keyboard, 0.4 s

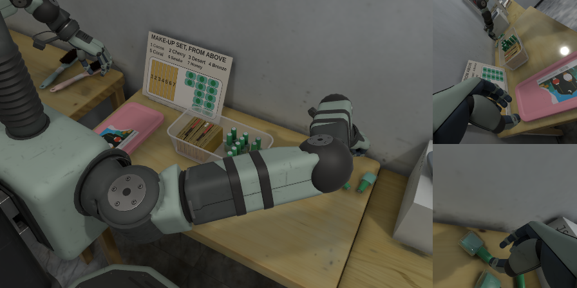R 340 745 698, -5 99 15, 94 -1 33, 12, tips 13 22 105, 12 57 105, 5 36 62, -8 34 55. L -343 620 906, 1 100 1, -99 1 12, 23, tips 12 -22 104, 18 -57 105, 4 -57 106, -11 -57 102. Base. Camera 795, -1 71 70, 100 1 0

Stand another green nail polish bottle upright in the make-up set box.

R> d2 f25 e1 x1
